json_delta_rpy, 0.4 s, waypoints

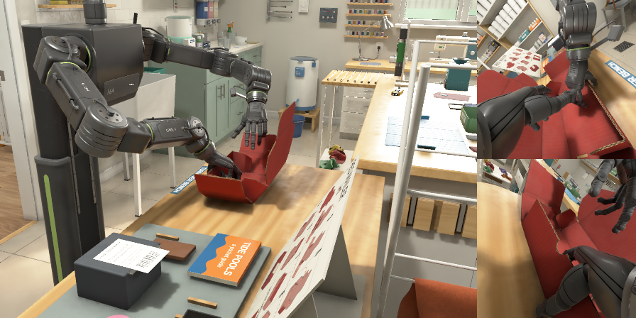R 463 -31 13, 2 2 -100, 82 57 2, 67, tips 13 -2 105, 20 78 105, 6 77 104, -8 34 54, -18 33 49. L 521 67 126, 0 0 -100, -25 97 0, 48, tips 65 -52 85, 22 -112 90, 4 -114 98, -12 -64 101, -21 -45 81. Base. Camera 879 -1169 535, -29 89 -34, 95 31 2

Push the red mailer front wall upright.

{"right": {"position": {"x": -0.8, "y": -2.3, "z": -7.9}, "rotation": {"roll": -0.8, "pitch": 1.4, "yaw": -0.1}, "grip": 0.82, "thumb": {"thumb_x": 0.0, "thumb_y": 1.0, "thumb_z": 0.1}, "index": {"index_x": -0.2, "index_y": 0.4, "index_z": 0.5}, "middle": {"middle_x": -0.3, "middle_y": -1.8, "middle_z": 1.7}, "ring": {"ring_x": 0.0, "ring_y": 0.0, "ring_z": 0.1}, "little": {"little_x": 0.1, "little_y": 0.0, "little_z": 0.0}}, "left": {"position": {"x": 1.2, "y": 0.4, "z": -1.4}, "rotation": {"roll": 0.0, "pitch": 0.1, "yaw": 0.0}, "grip": 0.26, "thumb": {"thumb_x": -12.6, "thumb_y": -32.6, "thumb_z": -21.2}, "index": {"index_x": -0.8, "index_y": 2.6, "index_z": -1.0}, "middle": {"middle_x": -0.6, "middle_y": -5.7, "middle_z": -5.5}, "ring": {"ring_x": -1.8, "ring_y": -49.4, "ring_z": -11.7}, "little": {"little_x": -13.7, "little_y": -53.4, "little_z": -4.6}}, "base": {"forward": -0.2, "left": 0.0, "turn_left": 0.1}}
